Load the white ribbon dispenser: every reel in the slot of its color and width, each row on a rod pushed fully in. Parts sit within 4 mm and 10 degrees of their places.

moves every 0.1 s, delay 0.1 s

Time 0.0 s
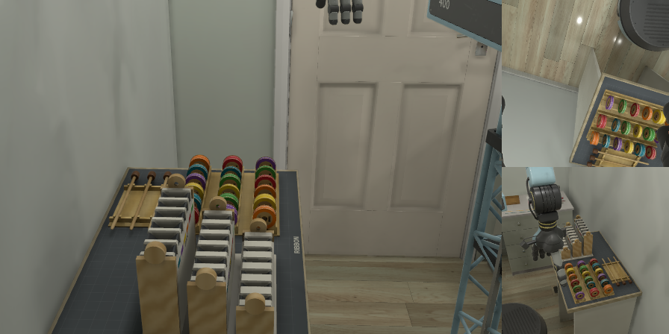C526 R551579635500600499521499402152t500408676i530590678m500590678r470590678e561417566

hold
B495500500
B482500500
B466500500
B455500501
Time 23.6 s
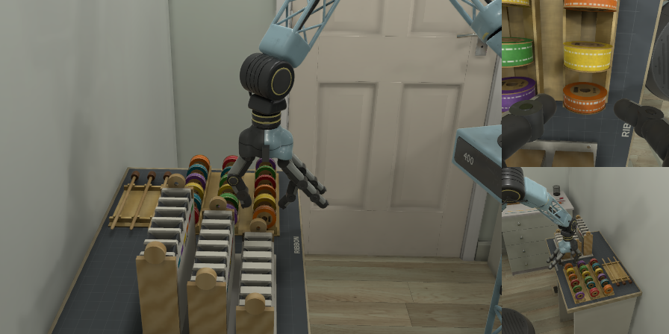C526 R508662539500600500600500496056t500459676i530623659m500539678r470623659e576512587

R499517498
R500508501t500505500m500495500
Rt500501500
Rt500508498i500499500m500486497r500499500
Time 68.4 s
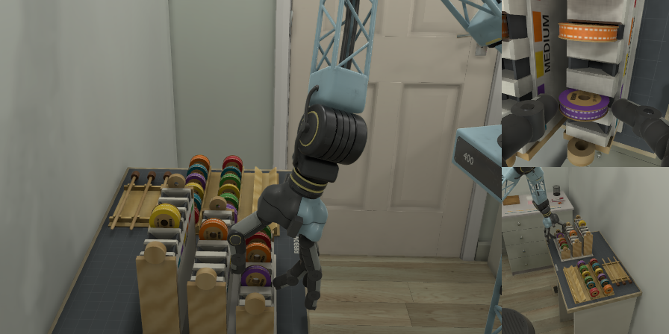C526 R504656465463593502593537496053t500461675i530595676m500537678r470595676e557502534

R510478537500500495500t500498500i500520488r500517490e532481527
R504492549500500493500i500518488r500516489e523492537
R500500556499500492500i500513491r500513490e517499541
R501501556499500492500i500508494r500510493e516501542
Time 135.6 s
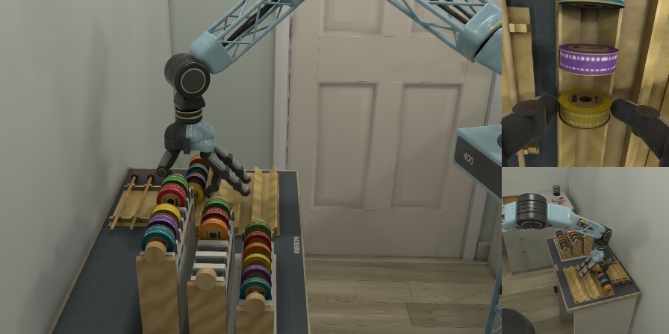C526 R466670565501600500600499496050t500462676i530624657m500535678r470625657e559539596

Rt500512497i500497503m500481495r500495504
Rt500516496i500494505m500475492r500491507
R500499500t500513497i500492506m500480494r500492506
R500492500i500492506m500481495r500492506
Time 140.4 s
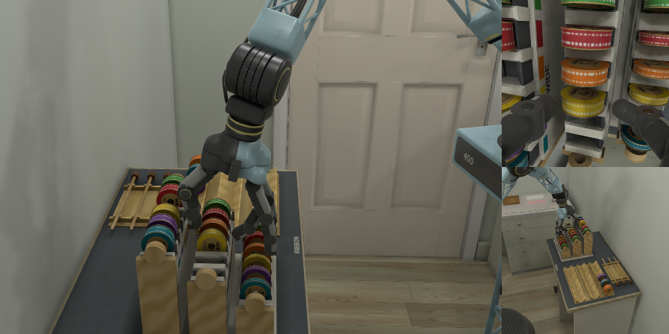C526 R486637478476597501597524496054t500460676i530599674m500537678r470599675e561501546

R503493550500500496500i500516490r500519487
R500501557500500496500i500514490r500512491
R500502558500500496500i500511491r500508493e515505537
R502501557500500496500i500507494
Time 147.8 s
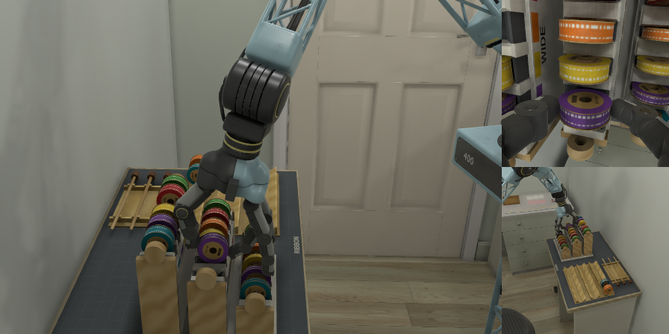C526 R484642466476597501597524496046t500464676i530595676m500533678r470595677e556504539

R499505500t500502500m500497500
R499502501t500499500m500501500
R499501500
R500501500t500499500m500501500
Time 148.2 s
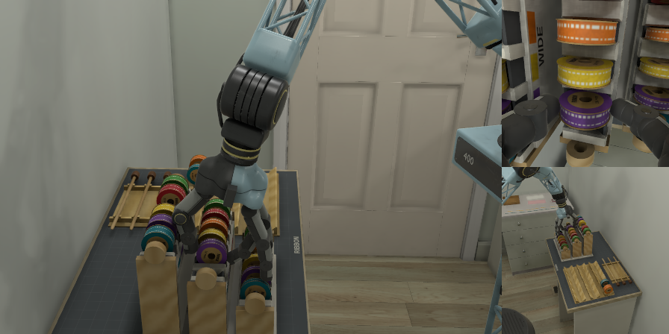C526 R484644466476597501597524496049t500463676i530595676m500535678r470595676e554506539

Rt500499500
Rt500498500m500502500
R500499500t500498500
R502493500t500498500
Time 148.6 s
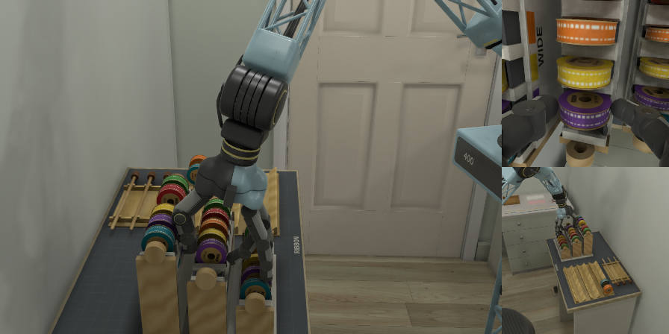C526 R484644466476597501597524496052t500461676i530595676m500536678r470595676e554506539

R504485502
R507475509i500510495r500510495
R508470519500500499500i500519490m500502500r500517491
R506478535500500498500t500499500i500520488r500520487e522488527
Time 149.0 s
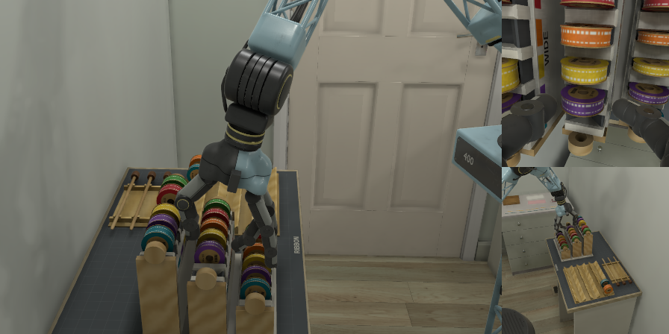C526 R485639467476597501597524496054t500460676i530596675m500537678r470596676e559502540

R503492548500500497500i500516489r500518487e517496534
R501501555500500496500i500512491r500513490
R501502556500500496500i500509493r500509493
R502501555500500497500r500505496
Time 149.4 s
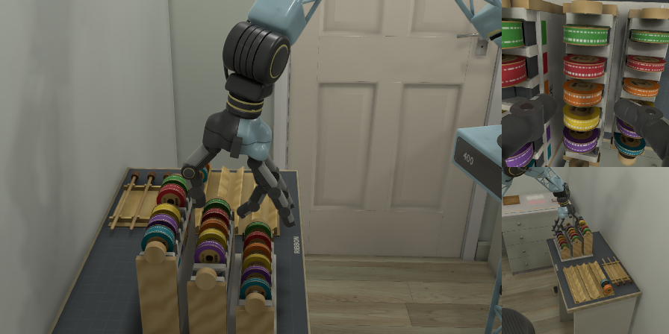C526 R487633486479598501598521496056t500459676i530619662m500539678r470619661e567499553

R501501556500500497500i500502498
R500502556500500497500e515505534
R500502555500500497500i500501499
R497504555500500497500i500503497
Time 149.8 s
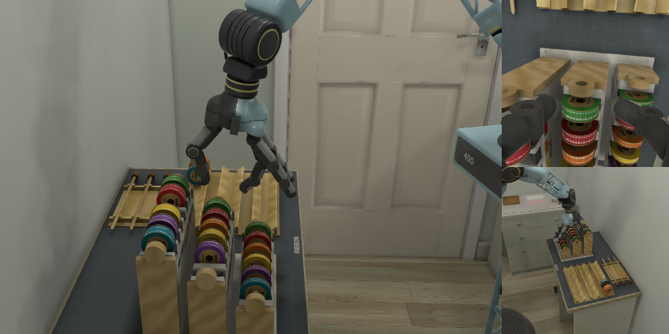C526 R488634512484599501599516496056t500459676i530622659m500539678r470624657e574499566

R494507554501500497500
R490511553501500496500
R486513552500501496500
R484515551500501497500e496523528
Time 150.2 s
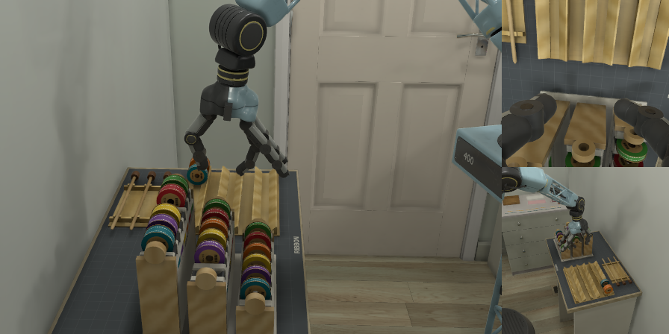C526 R485636532488599501599512496056t500459676i530623659m500539678r470624657e578504579

R484516550501500498500e495524527
R484516551501500497500e495524524
R484515550500500497500e494524521
R484515550500500497500e495524520
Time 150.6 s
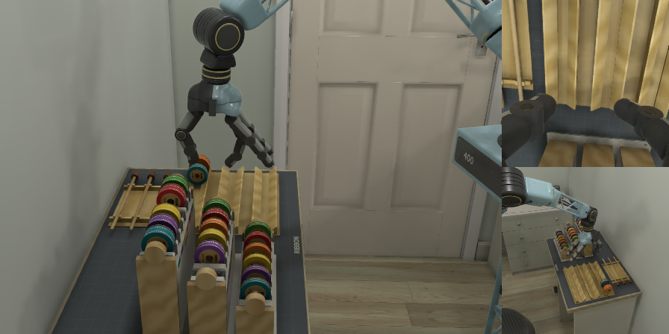C526 R478644556494600500600506496056t500459676i530622659m500539678r470624657e576515590

R484515551501500498500e494525519
R484515550501501498500e493526518
R484516549501501498500
R486522544501500498500
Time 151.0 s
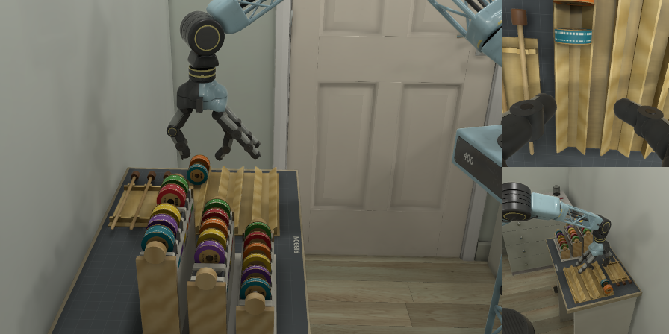C526 R471650577498600500600502496056t500459676i530622659m500539678r470624657e573526599

R489526536500500498500
R493524521
R497518509
R499509500
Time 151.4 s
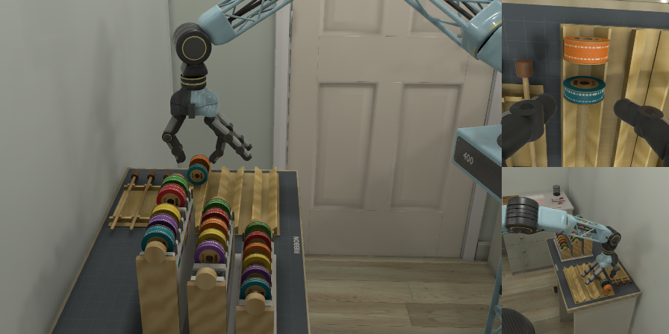C526 R467659590501600499600499496056t500459676i530622659m500539678r470624657e569537604

R500503499
hold
hold
R500503499
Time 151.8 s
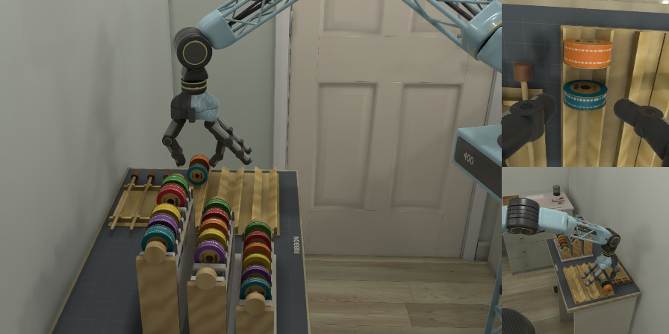C526 R467662590500600500600500496056t500459676i530622659m500539678r470624657e568538604

R500508499
R500515499
R501518499t500502500i500502498m500498500
R500516499t500505500m500495500
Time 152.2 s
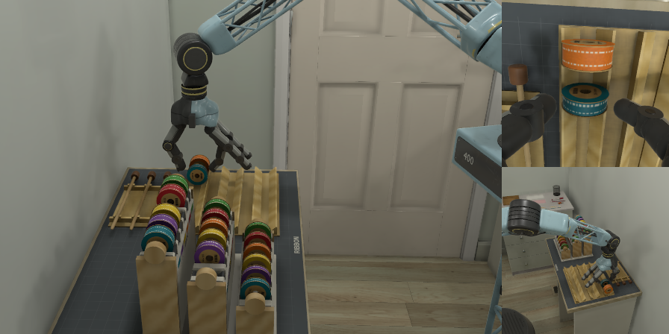C526 R467666590501600500600499496056t500459676i530622659m500539678r470624657e567540605

R500510500m500495500
R500505500t500501500m500498500
Rt500506499i500502498m500490498r500498502
Rt500512497i500498501m500481495r500493506
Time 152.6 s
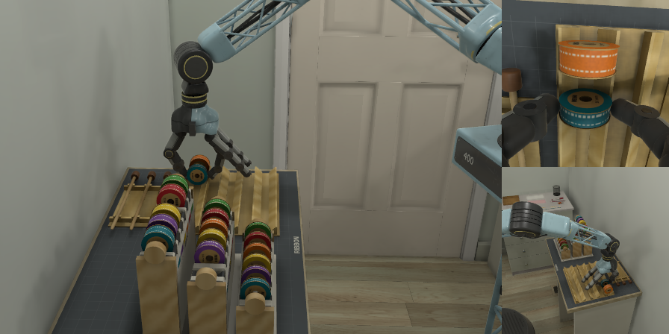C526 R467670590500600500600500496049t500462676i530621660m500535678r470624657e566542605

Rt500516496i500494505m500476493
R500499500t500513496i500493506m500481494r500492506
R500492500t500513497i500494504m500482495r500492506e503498501
R501482500t500511498i500495503m500484496r500492506e506492500
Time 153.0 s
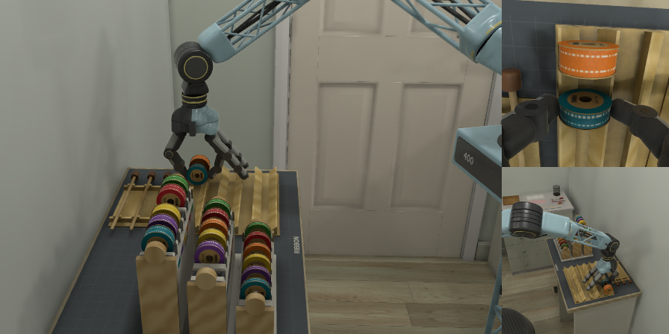C526 R467670590500600500600500496046t500464675i530613667m500533678r470616664e566542605

R502467498t500510498i500495503m500485496r500492505e509483497
R502456492i500493504r500492505e512475493
R507458477500500501500t500509498i500492505m500486497r500492505e513470489
R513466462500500502500i500493504m500487497r500492505e513467486
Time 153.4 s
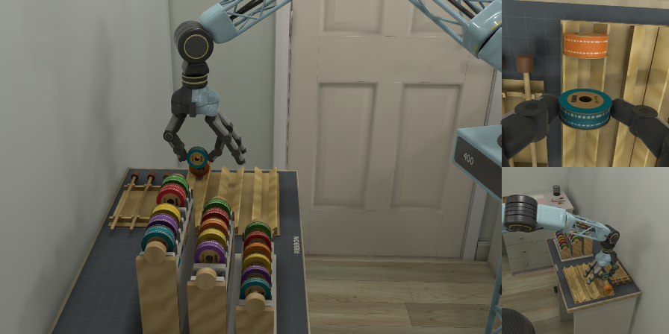C526 R468655588500600500600500496046t500464676i530606671m500533678r470606671e569536604

R517475452500500502500i500495503r500494503e511468484
R517479448500500502500r500497501e509470482
R517482447500500503500e508472480
R517481447500500503500i500499500m500488497r500497501e509473479
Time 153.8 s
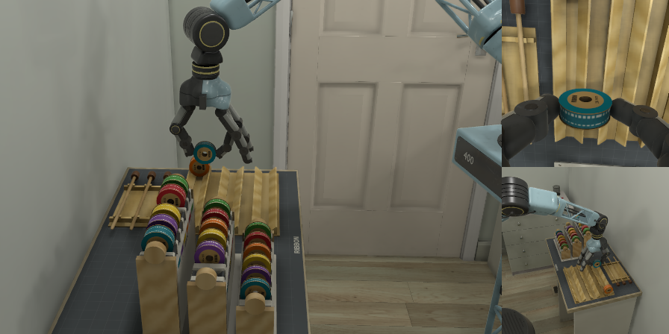C526 R474646570497600501600503496046t500464676i530600674m500533678r470599675e574522597

R518481447500499502500t500508499r500496502
R518481447499499502500i500499500r500496502
R517481447499500503500i500497501
R517482448
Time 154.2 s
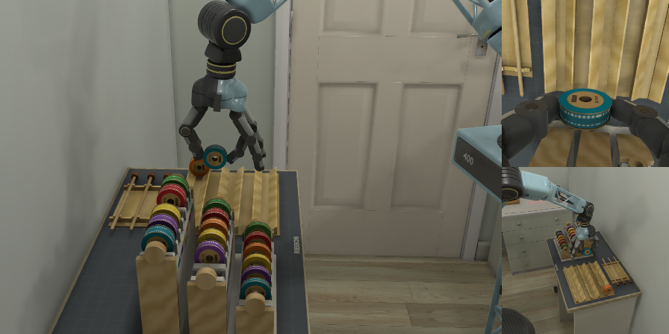C526 R482637545491600501600509496046t500464676i530598675m500533678r470595676e578510587

R516483446500500502500i500497501
R513486446500500503500m500489497e501482474
R509489444499500503500t500507498
R504494443499499502500m500490498
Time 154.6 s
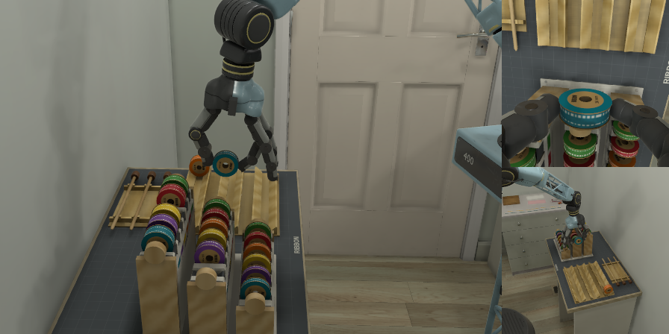C526 R488630523487599502599513495046t500464676i530595676m500534678r470595676e580500574

R500498442500499502500
R498499441500500503500
R498499442499500503500t500508498m500488497
R498499442499500503500
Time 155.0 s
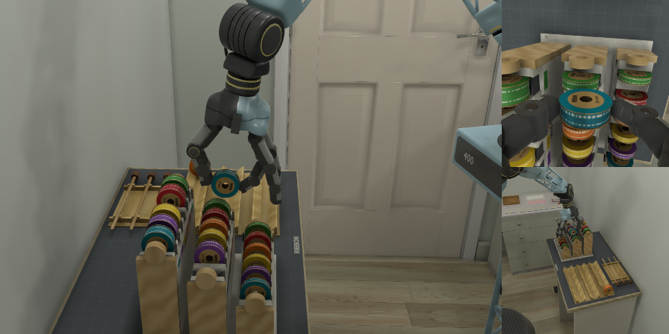C526 R488629501484599502599516496047t500464676i530595676m500534678r470595676e574497561

R498499442500500503500e482502469
R498499441500500503500e481504468
R498499442500500503500e482504467
R498501445500499503500e483505467
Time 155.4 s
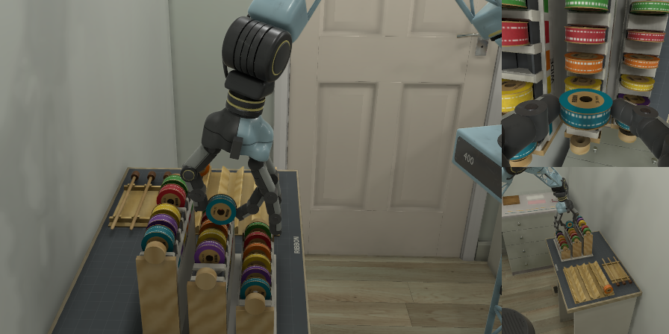C526 R487629474479598502598521496046t500464676i530595676m500534678r470595676e566498548

R496509456500499503500e482509473
R495518471
R494520487499500501500
R495517497
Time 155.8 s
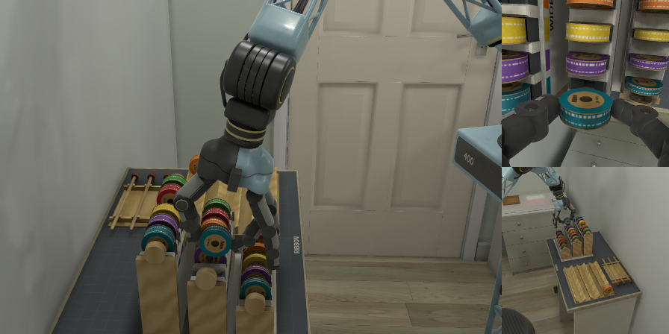C526 R486633458477597502597523496046t500464676i530595676m500534678r470595676e558502536

R498510501
hold
hold
hold
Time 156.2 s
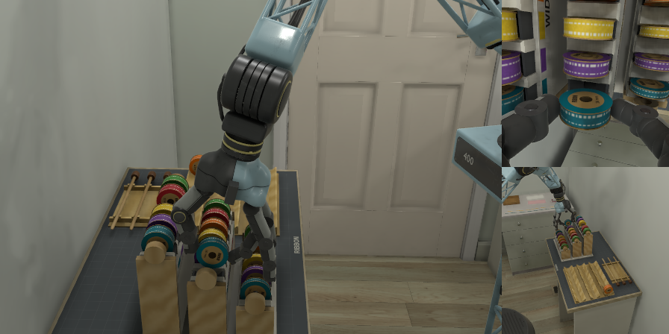C526 R485638457476597501597524496046t500464676i530595676m500534678r470595676e555504534

hold
hold
R500503500
R499507500
R498511500
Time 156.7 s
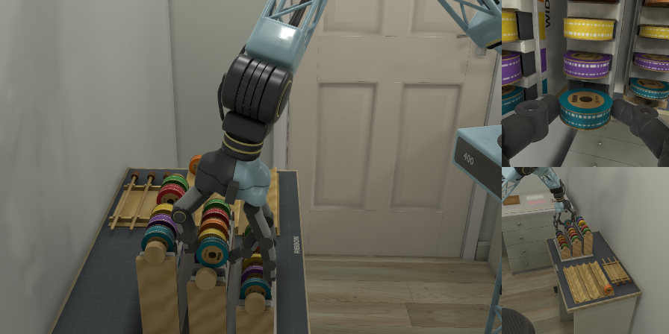C526 R485638457476597501597524496046t500464676i530595676m500534678r470595676e555504534

R497512501
R497511500
R498509500t500506499m500490498
R499506500t500502500m500497500
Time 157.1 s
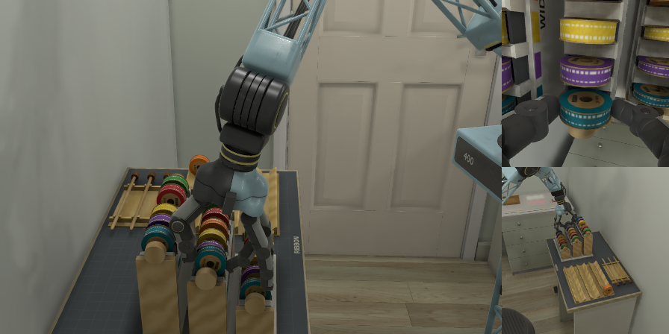C526 R483643457476597501597524496046t500464676i530595676m500534678r470595676e552507533

Rt500499500m500501500
R500501500
Rt500499500m500501500
R500500500t500499500
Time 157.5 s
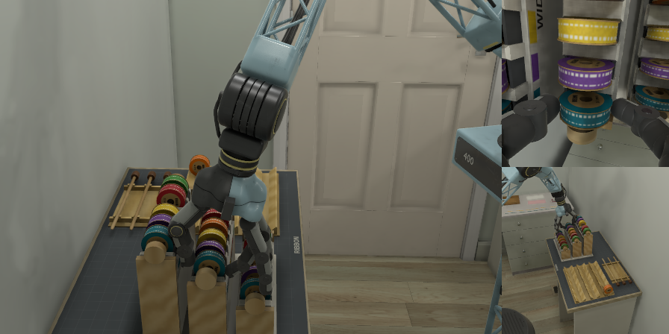C526 R483645457476597501597524496049t500463676i530595676m500536678r470595676e551508533

Rt500497500m500502500
R500499500
R502493500t500497500
R504485502
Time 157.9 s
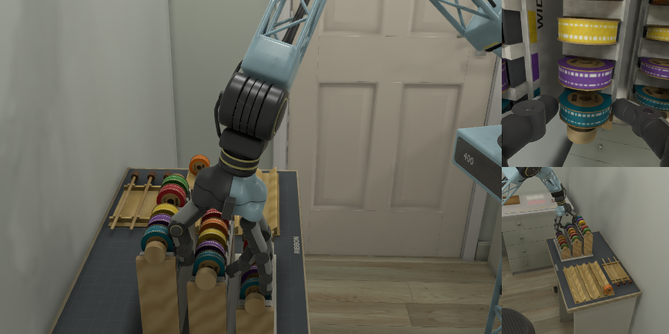C526 R483644457476597501597524496052t500461676i530595676m500537679r470595676e552507533

R507474511t500499500i500505497r500505497
R508469523500500499500t500499500i500516491m500502500r500517491
R506478539500500498500i500517491r500522486e522487530
R503493552500500497500i500521487r500518488e517494536
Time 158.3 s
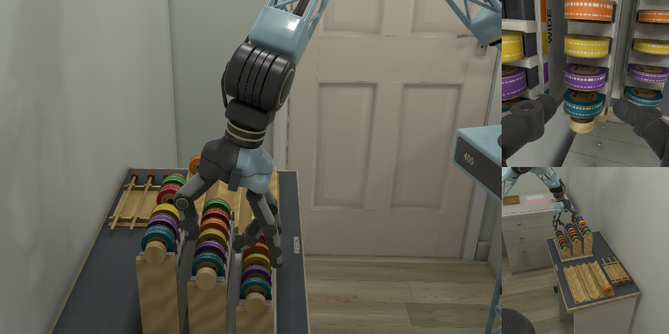C526 R486633464476597501597524496055t500460676i530604671m500538679r470606671e559501537

R501501559500500496500i500515489r500514490e516497537
R501501559500500497500i500510492r500509493e517498536
R502501558500501497500i500505495
R501502558500500497500i500503497r500503498
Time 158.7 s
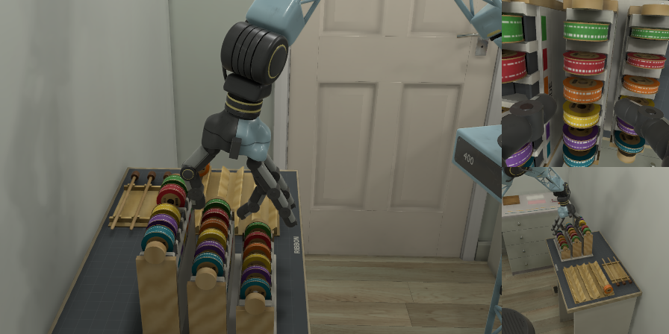C526 R487633487480598501598520496056t500459676i530622659m500539679r470622659e567499552

R501502559500500497500
R501501559500500497500
R500501558501501497500e515505533
R498503557501501497500r500502498e513508532
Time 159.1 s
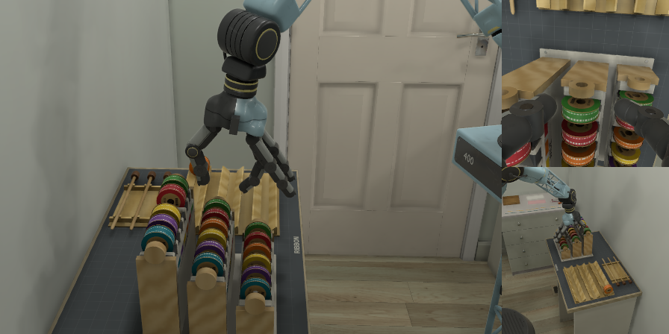C526 R487634512485599501599515496056t500459676i530624657m500539679r470623659e574499566

R494507557500500497500
R491511557500500497500
R488513556500500497500
R487514554501500497500
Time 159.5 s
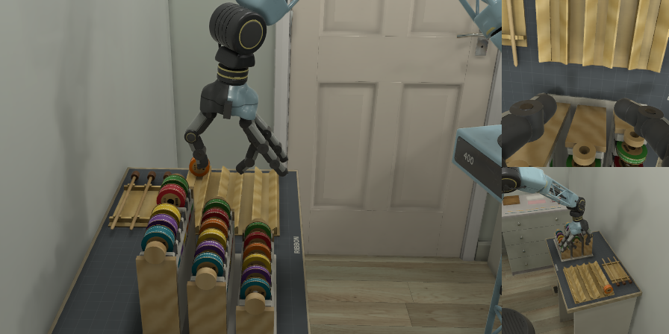C526 R485637536489599500599511496057t500459676i530624657m500539679r470623659e578504580

R486514554501500497500
R485514554
R485514555500501498500e498525526
R486514555500501497500e497526525
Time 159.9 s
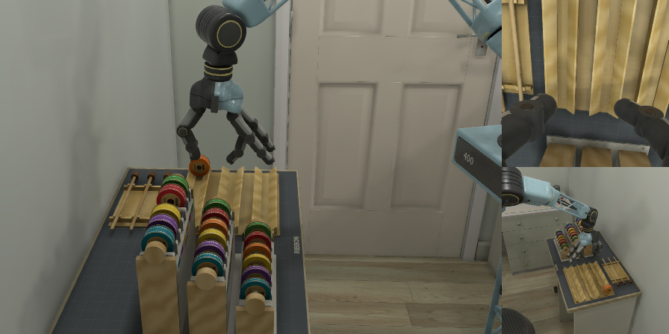C526 R479643559493600500600507496057t500459676i530624657m500539679r470623659e577513591

R486515554501500497500e496526522
R486514554501500498500
R486514553501500498500
R486515553501500498500
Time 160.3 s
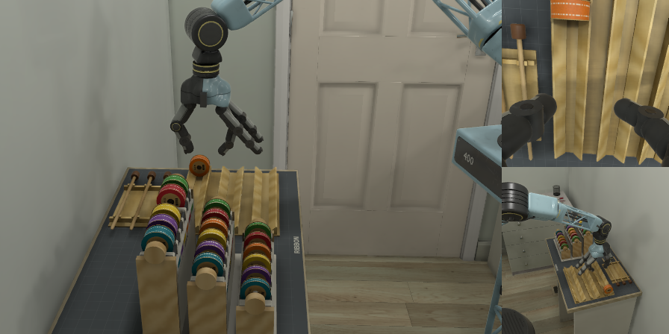C526 R473648579497600500600503496057t500459676i530624657m500539679r470623659e576525601

R487520549501500498500
R489524541
R493524525e492523510
R497519510501500500500
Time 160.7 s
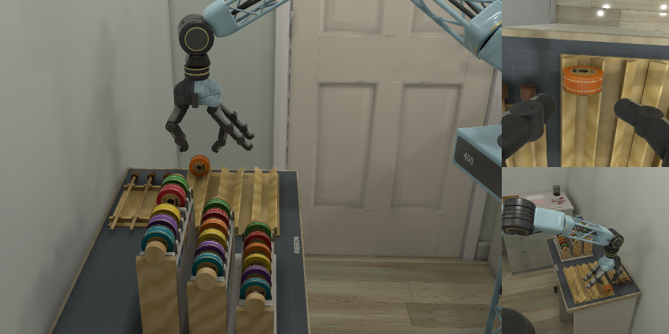C526 R468658601501600500600499496057t500459676i530624657m500539679r470623659e572537607

R500510501
R500503499
hold
hold
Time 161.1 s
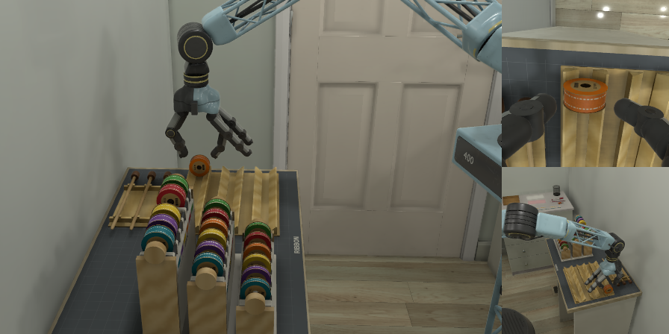C526 R467662603501600501600499496057t500459676i530624657m500539679r470623659e571541608

R500504499
R500508499500501500500
R500514499499501501500
R500517499t500502500m500497499r500502498
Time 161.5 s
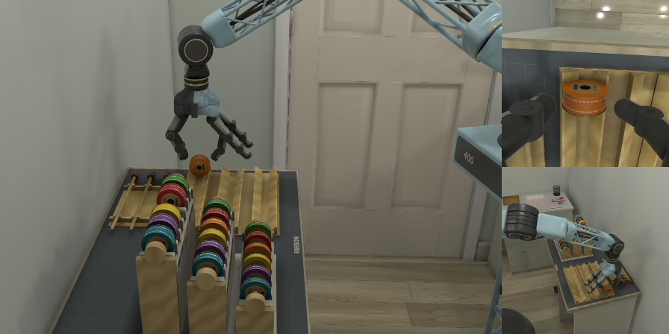C526 R467664603500600501600500495057t500459676i530624657m500539679r470623659e570542608

R500516499t500505500m500494499
R499512499
R500506499t500501500m500500501
Rt500505499i500498502m500492498r500502498
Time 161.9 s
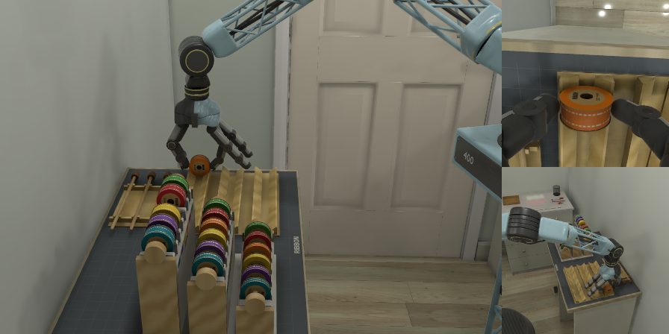C526 R467670602500600500600500495050t500462676i530624657m500536678r470622660e569545609

Rt500512497i500495504m500479495r500498501
Rt500519495i500493506m500471491r500494505
R500498500t500517496i500492506m500476493r500493506
R500492500i500492506r500494504
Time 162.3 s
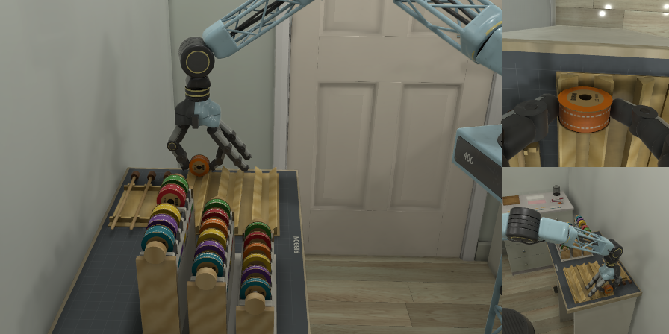C526 R467670602500600500600500495045t500464675i530619661m500533677r470615665e569545609

R500483500t500514497i500492506m500480495r500495504
R500467498t500513497i500492505m500482495r500495503
R500455493t500512498i500492505m500483496r500494504e510478494
R499455478t500511498i500492505m500484496
